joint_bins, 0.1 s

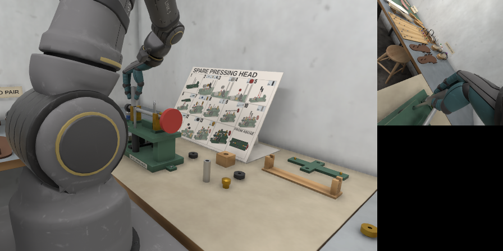R joints -6 15 37 101 37 50 -86, 332 360 1011, 3 11 -99, -26 96 10, 11, tips 12 28 103, 17 51 106, 4 52 108. Torso joints 511. Base. Camera -16 -294 1117, 63 73 -25, 76 -64 3

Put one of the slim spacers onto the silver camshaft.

128 129 128 129 128 127 127 0 128 128 128 128 128 128 128 128 128 128 128 128 128
